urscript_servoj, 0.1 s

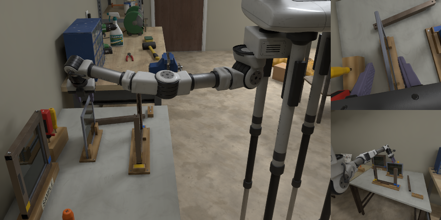R joints -25 91 77 44 71 89 69, 929 -71 245, 0 -50 -87, -100 0 0, 45. Torso joints 671. Base. Camera 630 1258 852, -4 -89 -45, -100 5 -1
servoj([-0.4368, 1.5815, 1.3361, 0.7761, 1.2392, 1.5594, 1.2067])
rq_move(150)
set_torso([0.671])
set_base([0.000, 0.000, 0.0000])

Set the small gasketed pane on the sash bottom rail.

servoj([-0.4467, 1.5473, 1.3490, 0.7953, 1.2516, 1.5293, 1.2149])
